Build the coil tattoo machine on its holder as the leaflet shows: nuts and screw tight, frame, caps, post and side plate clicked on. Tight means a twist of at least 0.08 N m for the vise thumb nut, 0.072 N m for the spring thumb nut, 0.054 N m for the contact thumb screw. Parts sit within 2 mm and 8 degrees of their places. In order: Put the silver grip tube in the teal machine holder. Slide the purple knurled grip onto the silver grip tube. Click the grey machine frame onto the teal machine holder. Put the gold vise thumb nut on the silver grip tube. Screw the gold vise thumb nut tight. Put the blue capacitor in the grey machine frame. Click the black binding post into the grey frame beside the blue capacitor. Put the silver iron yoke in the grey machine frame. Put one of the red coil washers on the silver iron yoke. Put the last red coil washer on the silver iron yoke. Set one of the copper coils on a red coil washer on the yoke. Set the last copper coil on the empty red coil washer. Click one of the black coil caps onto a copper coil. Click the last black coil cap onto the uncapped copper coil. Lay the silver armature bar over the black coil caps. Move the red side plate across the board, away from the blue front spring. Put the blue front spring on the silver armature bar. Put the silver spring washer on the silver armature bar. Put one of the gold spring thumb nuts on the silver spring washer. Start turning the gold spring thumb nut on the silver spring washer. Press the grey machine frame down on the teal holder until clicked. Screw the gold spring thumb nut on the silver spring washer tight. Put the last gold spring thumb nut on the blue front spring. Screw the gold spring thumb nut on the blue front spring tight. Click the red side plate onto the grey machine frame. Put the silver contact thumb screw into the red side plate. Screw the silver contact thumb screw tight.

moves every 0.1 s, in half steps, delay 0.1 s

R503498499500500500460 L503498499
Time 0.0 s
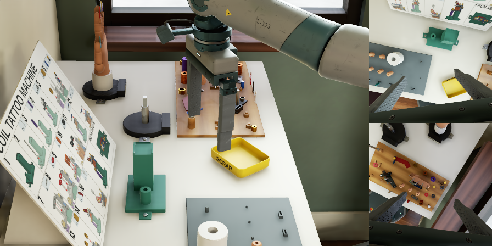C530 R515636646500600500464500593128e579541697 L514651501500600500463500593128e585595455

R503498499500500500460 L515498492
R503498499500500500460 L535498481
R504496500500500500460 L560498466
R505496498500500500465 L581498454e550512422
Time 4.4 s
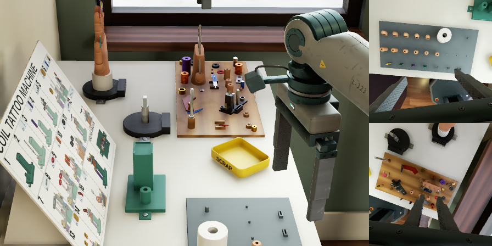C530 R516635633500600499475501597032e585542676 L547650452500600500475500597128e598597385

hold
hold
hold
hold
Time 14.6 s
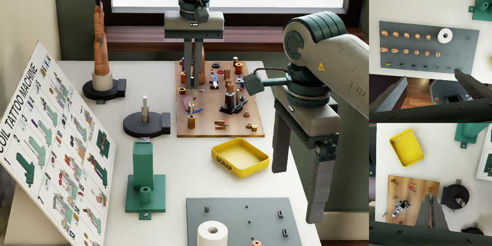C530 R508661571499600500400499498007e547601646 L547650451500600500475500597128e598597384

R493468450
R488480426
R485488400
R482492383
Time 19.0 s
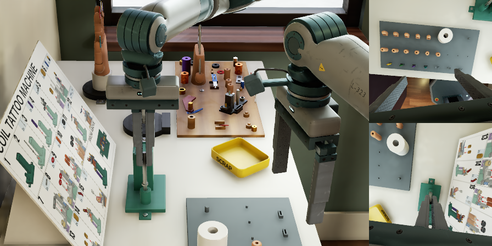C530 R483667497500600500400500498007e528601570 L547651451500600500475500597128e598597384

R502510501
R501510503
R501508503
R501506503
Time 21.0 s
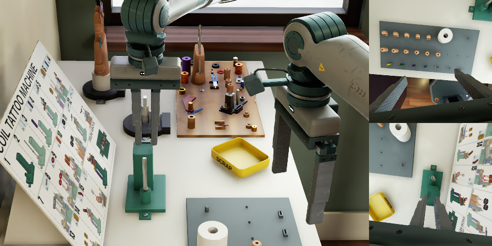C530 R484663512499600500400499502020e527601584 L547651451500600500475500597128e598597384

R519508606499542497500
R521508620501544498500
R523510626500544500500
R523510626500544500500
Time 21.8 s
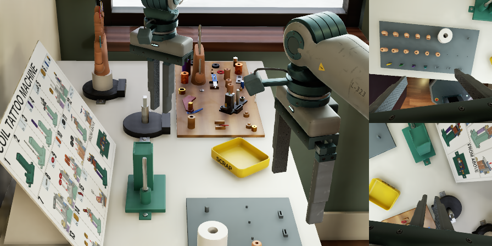C530 R491666553499600500415499552020e535606622 L547651451500600500475500597128e598597384

R523510626501544498500
R521508625500544500519
R521508625500544500500
R523508626500544500500
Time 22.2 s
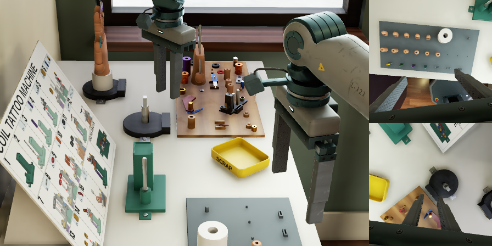C530 R494668575500600500432500574039e545606641 L547651451500600500475500597128e598597384

R524510624501544498500
R524510624501544498500
R522508623500544500500
R523508626500544500500
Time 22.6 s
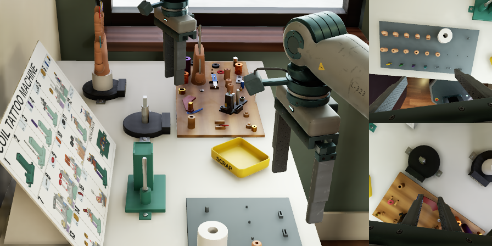C530 R498670597500600500455500589039e556603656 L547650451500600500475500597128e598597384

R523508626500544500500
R524508624500544500500
R524508624502544501500e559464552
R521508620502542501500
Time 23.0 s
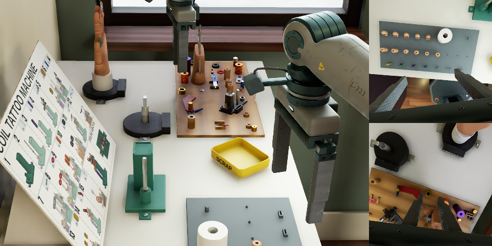C530 R501672620500600500481500598039e569599669 L547650451500600500475500597128e598597384

R520506618500542500500
R519506602500536500500
R515504580500528500500
R511502552502518501500
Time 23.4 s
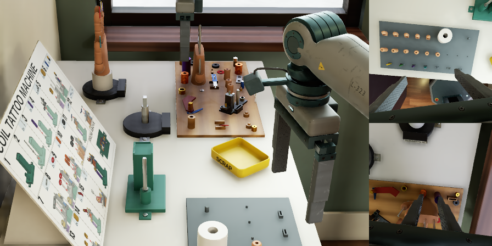C530 R505674640500600500505500600039e579592677 L547650451500600500475500597128e598597384

hold
hold
hold
R503498499500500500500
hold
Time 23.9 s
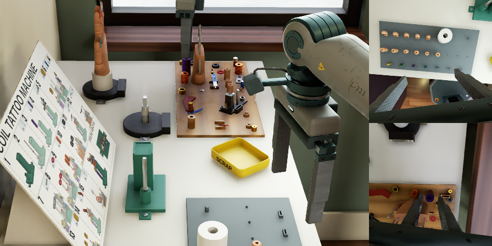C530 R505675645500600500511500599039e582590679 L547651451500600500475500597128e598597384

R503502499
R504508497
R504516495
R504520495
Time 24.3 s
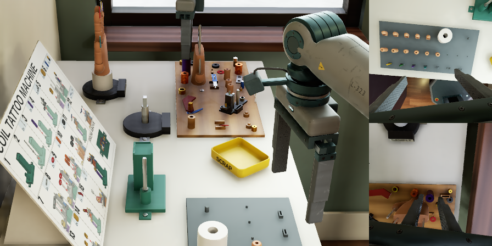C530 R505676645500600500511500599039e582591679 L547650451500600500475500597128e598597384

R504520497
R503518499
R503516499
R501516498
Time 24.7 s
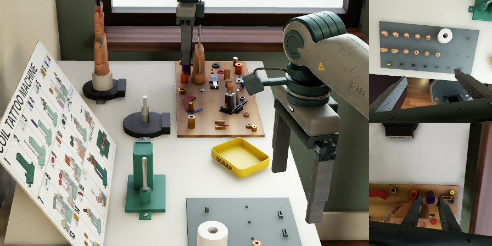C530 R506680644500600500511500599039e582592678 L547650451500600500475500597128e598597384

R501512498
R503506499
hold
hold
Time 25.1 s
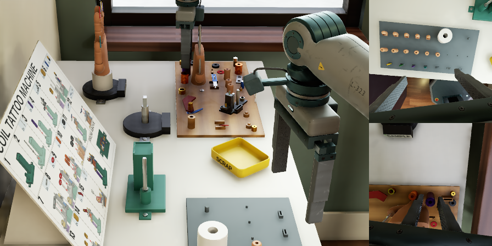C530 R506682644500600500511500599039e581593678 L547650451500600500475500597128e598597384

hold
R503498499500500500462
hold
R503498499
hold
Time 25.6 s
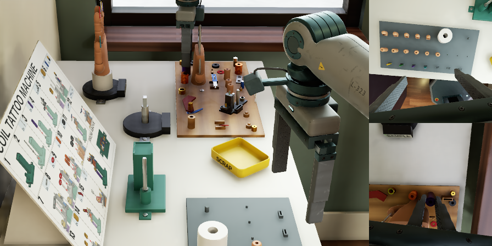C530 R506682645500600500511500599024e581593678 L547650451500600500475500597128e598597384

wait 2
R502480496
R502464492
R499450484
R498452475
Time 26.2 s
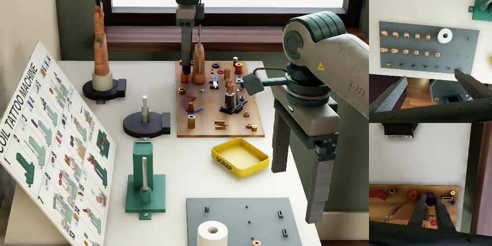C530 R506680644500600500511500599024e582592678 L547651451500600500475500597128e598597384

R496460467500498500500
R495470460500494500500
R494480455500482500500
R493484448500472500500
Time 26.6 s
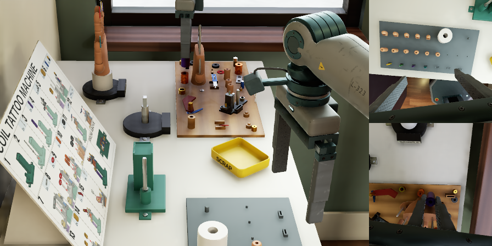C530 R505673639500600500510500600024e580592677 L547650451500600500475500597128e598597384

R490484422500462500500
R487482397500458500500e443526458
R483478377500454500500e432526448
R481478372500454500500
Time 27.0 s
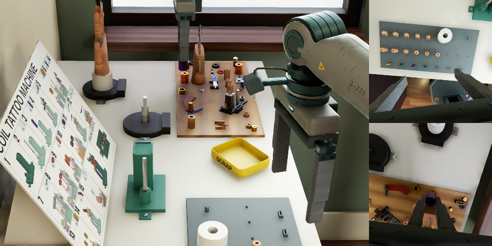C530 R503670626500600500489500599024e574595673 L547650451500600500475500597128e598597384

R482478370500454500500
R483478371500454500500
R483478371500454500500
R481478372500454500500
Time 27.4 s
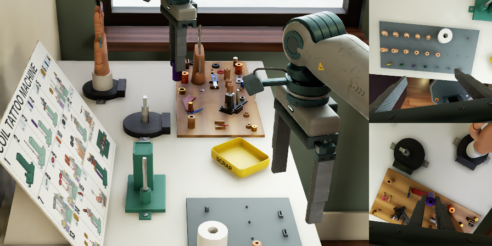C530 R499667604500600500461500592024e561600662 L547651451500600500475500597128e598597384

R481478372500456500500
R481478372499456502500
R482478370499454502500
R481478372499454502500
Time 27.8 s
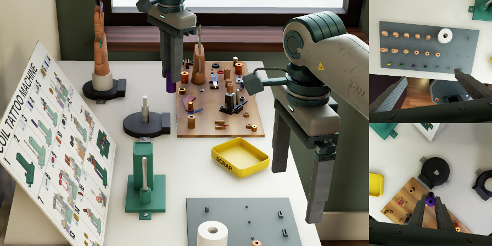C530 R495663581500600500437500578024e548603647 L547651451500600500475500597128e598597384

R481478372499454502500e437496393
R483478372500454500500e443492391
R483478371499454502500e446486389
R483478372499454502500e452488385
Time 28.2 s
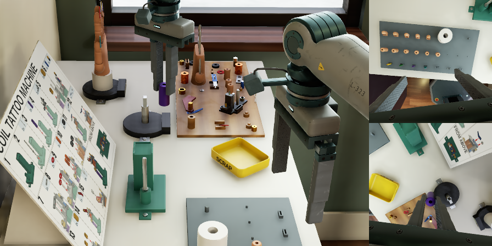C530 R491660558500600500418500557024e537603629 L547650451500600500475500597128e598597384

R483478372499456502500
R483478372499456502500
R481478372499454502500
R481480376499454502500
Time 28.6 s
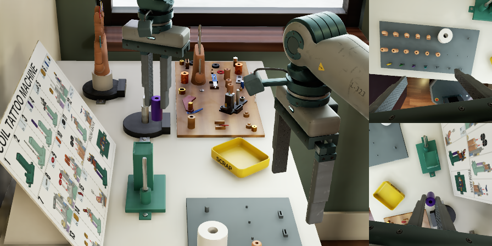C530 R488656535500600500405500532024e530601608 L547651451500600500475500597128e598597384

R484480393499456502500
R489484411499460502500
R492486410499472502500
R495490403
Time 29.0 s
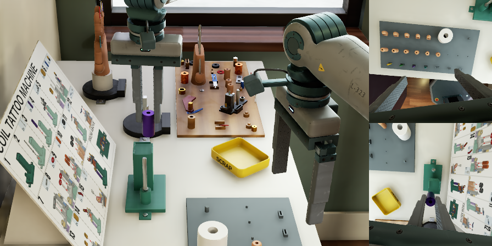C530 R485653515500600500400500505024e526597588 L547651451500600500475500597128e598597384

R499492409
R500494429
R503498461
R502498486
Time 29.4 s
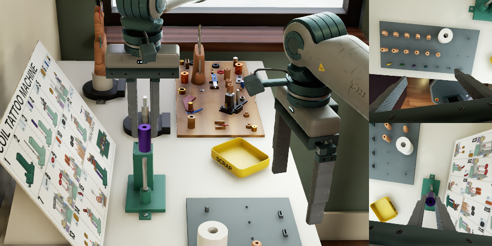C530 R484652499500600501400500498024e526595572 L547651451500600500475500597128e598597384

hold
hold
hold
hold
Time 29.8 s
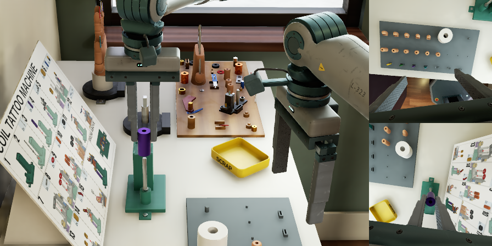C530 R484652497500600500400500499024e527595570 L547651451500600500475500597128e598597384

R503502504
R503506504
R501508503
R501510503
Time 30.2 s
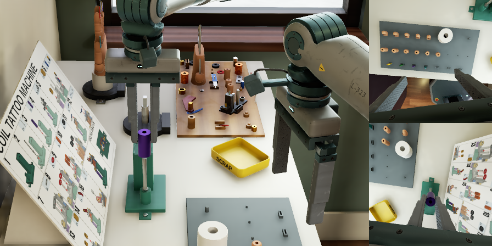C530 R484653497500600500400500498024e527595570 L547651451500600500475500597128e598597384

R501508503
R503506504
R503504504
R503504504
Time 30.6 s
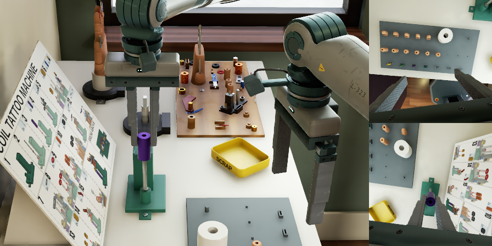C530 R484655497500600500400500498024e527596570 L547651451500600500475500597128e598597384

R501504503
R502504501
hold
hold
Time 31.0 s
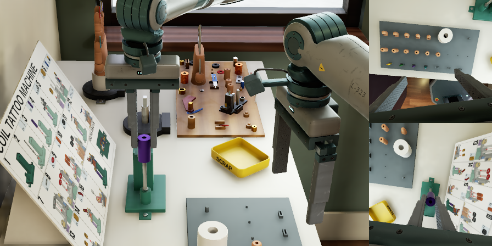C530 R484656497500600500400500498024e527597570 L547651451500600500475500597128e598597384

hold
R501512503e501500494
R501528503
R503540504
R504544502
